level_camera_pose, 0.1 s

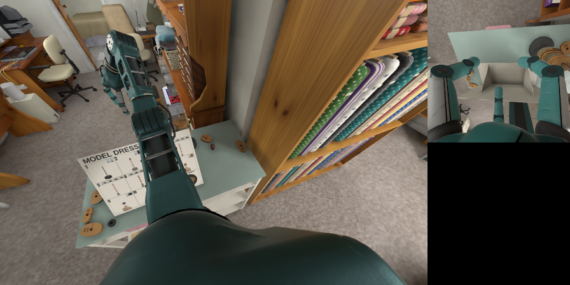R -369 380 502, -13 99 -1, 97 12 -22, 78, tips 0 -48 152, 41 24 152, -41 24 152. Base. Head -24 52. Camera 1492, 0 79 61, 100 0 0
R408595375487599499597512478078t500500500i500500500m500500500 B500500500 E500500

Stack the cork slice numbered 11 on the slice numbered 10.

R394600370492600505598509482079m499500500
